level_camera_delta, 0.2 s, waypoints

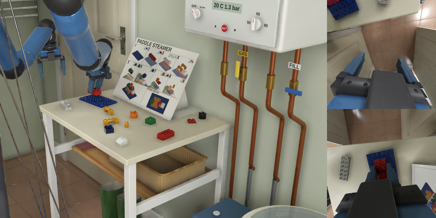R -308 622 1901, -25 94 24, 70 0 72, 30. L -513 572 1972, 3 100 8, -94 6 -34, 94. Base. Camera 677, 1 35 94, 100 -2 0

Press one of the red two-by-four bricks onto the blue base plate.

R494514506501496501470 L501500499 B500500500
